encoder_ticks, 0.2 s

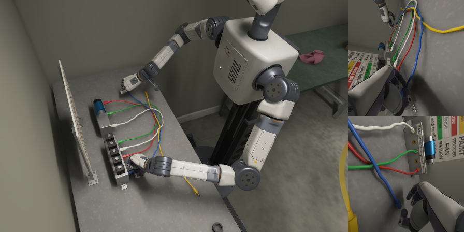R joints -1 58 -30 110 -1 -51 22, 485 -407 30, 22 -56 -80, 93 38 0, 14, tips 17 26 107, 17 67 108, 6 44 74, -10 40 66, -22 39 59. L joints 28 27 -37 84 61 -50 -80, 608 123 35, 55 1 -84, -2 100 0, 0, tips 18 -37 105, 19 -54 107, 7 -45 62, -10 -42 56, -22 -42 50. Torso joints 832. Base. Camera 716 612 1026, -32 -56 -76, -91 40 9
2040,2702,1705,3296,2036,1464,2296,14,17,26,107,17,67,108,6,44,74,-10,40,66,-22,39,59,2362,2359,1627,3006,2737,1484,1143,0,18,-37,105,19,-54,107,7,-45,62,-10,-42,56,-22,-42,50,832,0,0,2048

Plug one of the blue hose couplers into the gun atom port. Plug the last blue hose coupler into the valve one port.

2042,2700,1704,3292,2034,1466,2294,14,17,26,107,17,67,108,6,44,75,-10,40,66,-22,39,59,2366,2357,1628,3000,2738,1485,1142,0,21,-55,95,23,-37,96,7,-44,63,-10,-42,56,-21,-42,50,832,0,0,2048
